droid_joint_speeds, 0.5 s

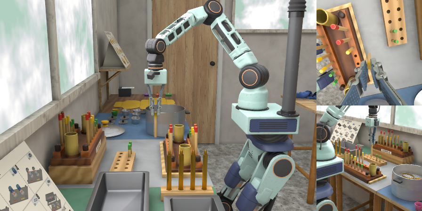R joints 39 35 63 108 -36 60 -52, 479 73 220, 1 0 -100, 100 1 1, 10. Torso joints 387. Base. Camera 490 1442 541, -2 -98 -21, -100 2 0

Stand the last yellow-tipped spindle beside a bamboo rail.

[0.14, -0.15, 0.02, 0.45, 0.01, -0.32, 0.09, 1.00, 0.000, 0.000, 0.000, 0.000]
